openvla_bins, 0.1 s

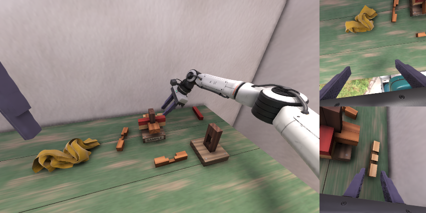R 28 25 654, -53 64 56, -15 -72 68, 44. L -280 46 159, 0 87 49, 97 -13 22, 128. Base. Camera 402, 0 -87 -49

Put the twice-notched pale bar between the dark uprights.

123 135 134 128 128 128 87 128 128 128 128 128 128 255 128 128 128
